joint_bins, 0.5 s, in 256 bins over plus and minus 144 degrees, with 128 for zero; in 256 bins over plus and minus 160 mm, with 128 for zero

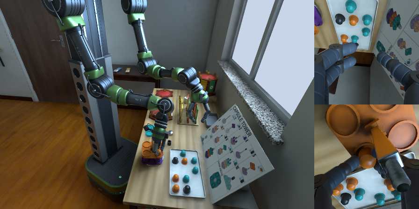R joints -15 10 78 -40 -93 -84, 524 -176 94, 0 0 -100, -14 99 0, 17, tips 0 -18 146, 12 15 146, -12 17 147. L joints -18 14 90 -13 -57 -121, 643 13 221, 23 -44 -87, 89 46 0, 30, tips 0 24 146, 12 -23 146, -12 -23 147. Torso joints 724. Base. Camera 809 -675 722, -44 73 -53, 85 53 3

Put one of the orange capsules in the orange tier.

128 128 128 128 128 128 49 128 121 129 128 134 129 128 135 129 130 126 132 123 120 127 61 128 128 128 128 128 128 128 128 128 128 128 128 128
